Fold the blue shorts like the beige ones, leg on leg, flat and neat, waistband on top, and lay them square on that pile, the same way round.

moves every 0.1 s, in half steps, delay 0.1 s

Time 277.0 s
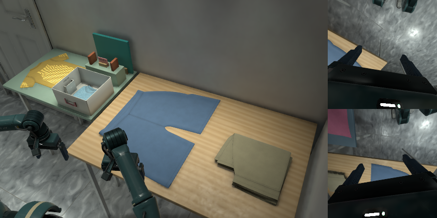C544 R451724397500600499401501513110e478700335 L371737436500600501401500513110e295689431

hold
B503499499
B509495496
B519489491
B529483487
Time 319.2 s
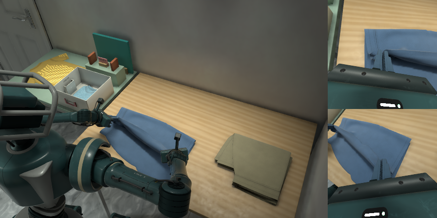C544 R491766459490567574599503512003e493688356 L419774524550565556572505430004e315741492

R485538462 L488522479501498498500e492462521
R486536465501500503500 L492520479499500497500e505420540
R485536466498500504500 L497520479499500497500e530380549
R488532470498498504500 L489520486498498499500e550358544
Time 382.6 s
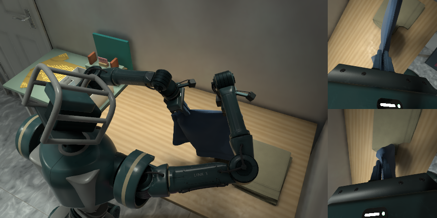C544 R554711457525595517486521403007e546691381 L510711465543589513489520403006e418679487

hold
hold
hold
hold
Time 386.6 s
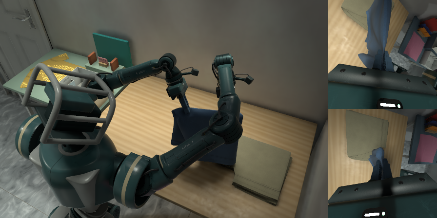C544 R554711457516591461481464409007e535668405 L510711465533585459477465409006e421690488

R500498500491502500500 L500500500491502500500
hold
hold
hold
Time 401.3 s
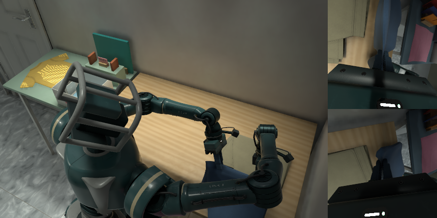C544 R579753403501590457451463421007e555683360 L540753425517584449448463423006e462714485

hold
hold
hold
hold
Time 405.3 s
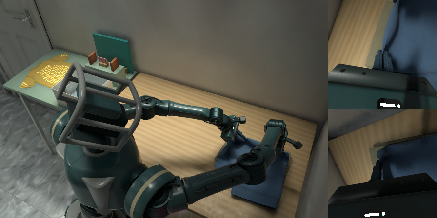C544 R613770454533594513456527415007e555699387 L574770476563578504463534413005e465715480

hold
hold
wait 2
R503502504 L504500506501500498500
R506502510 L506502510502500496500
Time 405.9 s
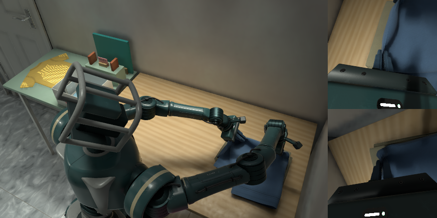C544 R613770454533593513456528415007e555699387 L574770475563578504463534413005e465716480

R507504514503500499500 L509504513501500494500
R508504515 L510502516501500494500
R511506514504500497500 L511502519501500494500
R510506516504500497500 L514502518502500492500
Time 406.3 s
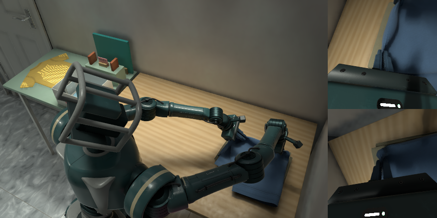C544 R615770456533593514456529415007e554701390 L576770478565576504464535414005e465717479

R512506517 L513504519502500492500
R511504519503502499500 L513504519502500492500
R511504519504502497500 L515504520502502492500
R512506517504500497500 L515502520502502492500
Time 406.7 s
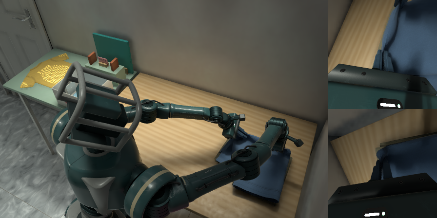C544 R617771460534593516456531416007e552704395 L578771482569572504465538414005e466718477

R512506517504500497500 L513502519502500492500
R510506516 L512504517
R507504512 L507506514501500494500
R506504510503502499500 L504504511
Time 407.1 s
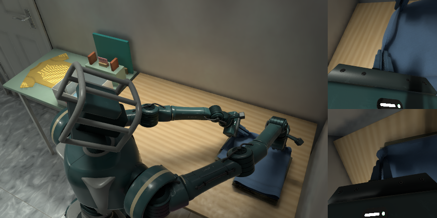C544 R619772463536592517456533417007e549707401 L581772486572569503466539414005e469719471

L502500510502500496500
hold
R502500501
hold
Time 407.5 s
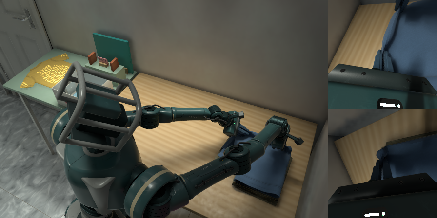C544 R620772465536591518455534417007e548709403 L581772487574567503467541415005e469720470

hold
hold
hold
R503502504501498498511 L501502503500500500513
R504502506503498499523 L501502503500500500525
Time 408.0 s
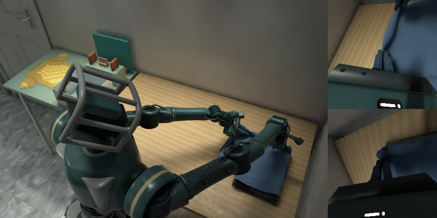C544 R620772465536591518455534417007e547709403 L581772487574567503467541415005e469720470

R505500509505500498500
R505498509505500498523 L499498502500500500525
R506496507504500497500 L498496504
R503496508504500497513 L500496504500500500515
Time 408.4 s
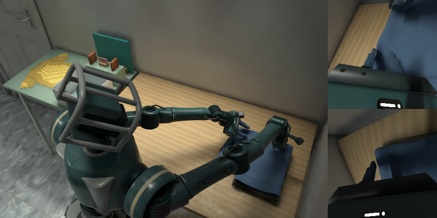C544 R621772466537590521457537418042e547709404 L581772488574567503467541415040e469720469

R502492505504500497500 L499494502
R501488503504500497500 L496490500
R497482501503498499500 L492484503e487486547
R494478499 L488478501499500502500
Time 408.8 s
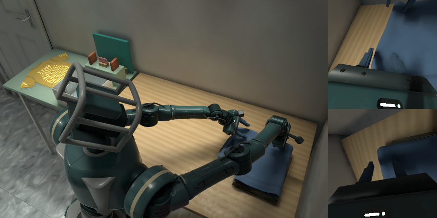C544 R621771467539589523457540419050e548708403 L581771488574567503467541415051e468720473

R490472493499500502500 L484474497
R486464491497502501500 L478468494
R481458489495500502500 L473462492
R478458485 L469460490
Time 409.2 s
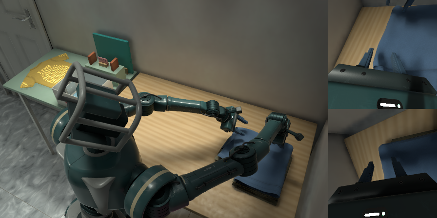C544 R619765466539589523457539419050e551702398 L578765488574567504467541415051e463714484

R476464484496500503500 L468466489
R481472484496502503500 L472472489499500502500
R488484492 L484484492
hold
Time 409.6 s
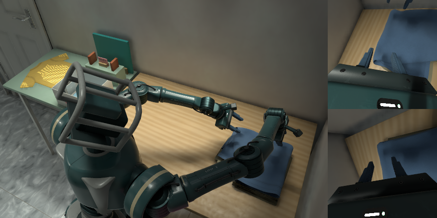C544 R615757463537591520456536418050e553695391 L572757486574567504467541415051e457706494

hold
hold
R490494493497500501500 L483496490497502501500
R480488486494500499500 L464492478496502500500
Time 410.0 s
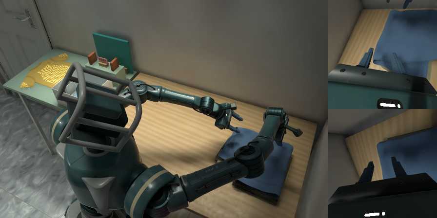C544 R614756463537591520456536418050e553694391 L571757485574568503467540415051e457706494

R475480484492500498500 L452490471494502499500
R469480481491500500500 L446494465493502501500
R466478478491502500500 L438494462492504503500
R465478477490502502500 L433494460490504502500
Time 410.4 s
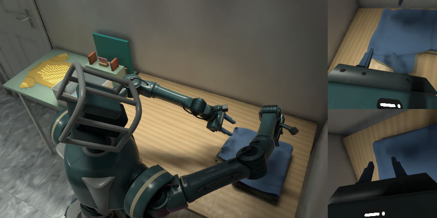C544 R608753459537592514456531416050e554690387 L560755479574568499465536413051e450702501

R461476475490502502500 L427496457491504500500
R459474474488502501500 L426498454491504500500
R458472471489502499500 L425500452490504502500
R458472471488502501500 L423500453490504502500
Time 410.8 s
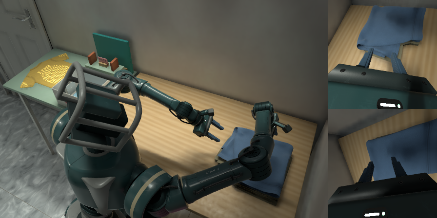C544 R599747453537593506454524415050e554684382 L545754469573567492463530412051e440702509

R457474473488502501500e493468486 L423502453488506501500e458506524
R459476474488502501500 L425506453488506501500e459508521
R461476475488502501500 L426508454490504502500e463512518
R464476474488502501500 L432508457492504503500
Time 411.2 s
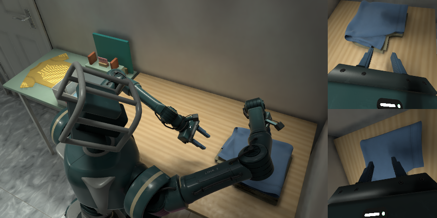C544 R591742448537593500453518414050e553678378 L530754461573567485460524412051e431703514

R465478477489502499500 L436508461492504503500
R467480480491502500500 L443508466493504501500
R473484483491502500500 L451510468493502501500
R478486485493500501500 L459510474494502499500
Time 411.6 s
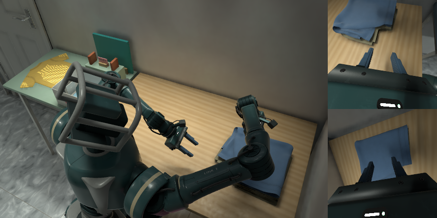C544 R583737443537593491451511413050e552674376 L515756451572566479457518411051e424708517

R486492491 L476506484
hold
hold
hold
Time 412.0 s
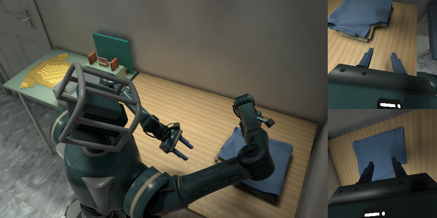C544 R580736441536593489452509413050e551672375 L511757449572566477457516411051e421711518

R497506501501500503497 L511500510512508503497e517470497
R495512502504500506495 L522500519522516506496e527450495
R495516502505500509500 L528500520524518505500e530444492
R492518503505500509496 L526502519524518505500e530450488
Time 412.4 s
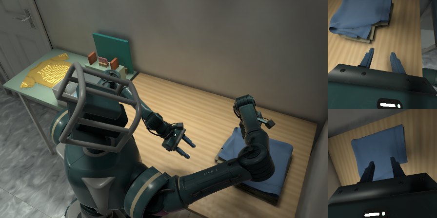C544 R580737441534593490451509413045e552673374 L513757451569569479451522415047e424706517

R490520502506500511500 L526502521526520506500
R490522502506500511497 L526502521525520507497
R489522504507500512500 L528500520523520507500
R488524503507500512495 L526502519524520505500
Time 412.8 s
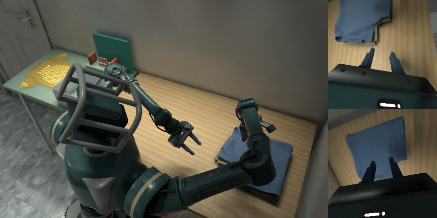C544 R578742442526596495451509413038e553676373 L520758455562576483437536431044e431696514

R489526504507498512500 L526502519524520505500
R489526504507498514496 L526502519522522506496
R488528503508500515500 L526502519522522506500
R487528505508500515496 L526504519522522506500e528476478
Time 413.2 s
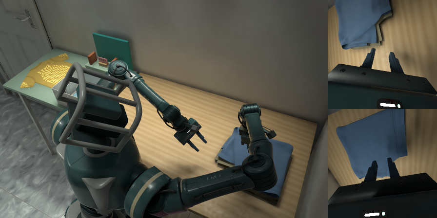C544 R575747443516599500450508414029e554680371 L526758459557581487426543449040e436689510

R487528505508500515500 L527504517522522506500
R488528503508500515495 L526504519521524508496
R488530503508500517500 L525506518521524508500
R487528505508498515496 L527504517521524508500
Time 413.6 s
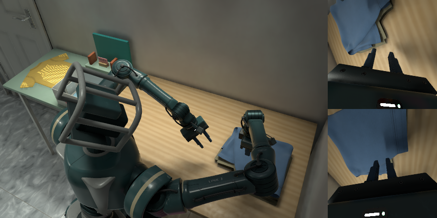C544 R573754444505600506450508414020e556684369 L531759463550586492416546469036e442686506

R487528505508498515500 L527504517521524508500
R488528503508500515496 L526506515519524507497
R489528504508500515500 L526508515519526507500
R488528503507500514497 L527512517519526507500
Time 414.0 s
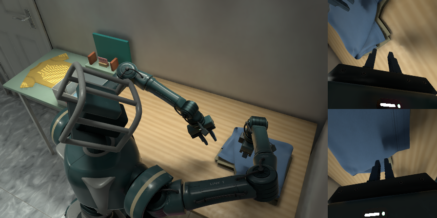C544 R570760445494599513449508414012e557689368 L537760467544590496410544492033e448687502

R489526504507500512500 L527514517519524507500
R489524504507500512500 L527518517519524507496
R489522504507500512500 L528520515516526508500
R489522504507498512497 L528522515516526508500
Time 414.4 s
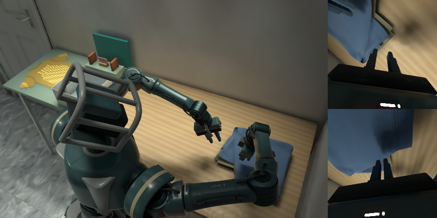C544 R567765446484597518449507414009e557693367 L543764470539592501409538515029e453690497

R490520502506500511500 L526524515516526508500
R492520503504500511495 L526524515516528508496
R492516503505500509500 L528526515516528508500
R493514501506500507500 L527524513516524508500
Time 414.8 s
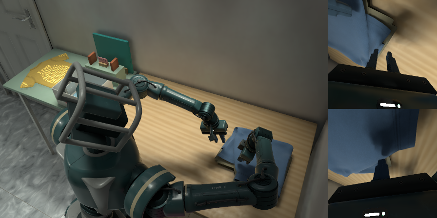C544 R566769446477595521449507414000e558697366 L548768473534594504411530534025e459696491

R496508500 L516514508509514504500
L505504503504506502500
hold
hold
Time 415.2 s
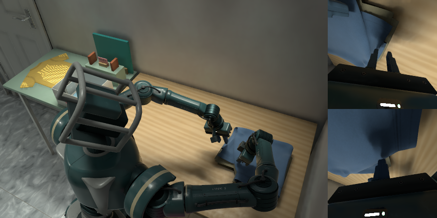C544 R565771447474594524448507415000e558699365 L551771475530595507415524547025e463700486

R501504498499500502500 L500504500499500502500
R500506500 L498508499500502504500
R500510500497498501500 L497512496501504507500
R500512500 L497514496503506508500
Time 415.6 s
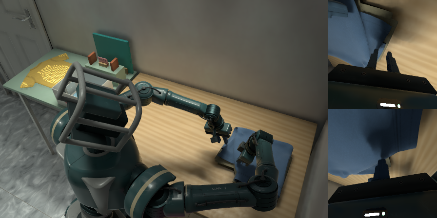C544 R565772447473594523449506414000e558699366 L551772475528596507415522548025e463700485

R500514500 L496514498502506510500
R500514500497500501500 L496514498500506509497
R498512499 L497514496500506509500
R498512499 L497516496500506509500
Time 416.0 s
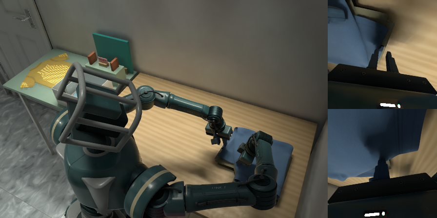C544 R565775447473594521449505414000e558700367 L551775474523597507416516551021e465703482

R501510498499500502500 L497512496501506507500
R500508500 L498508499502504505500
L498506499
R500502500
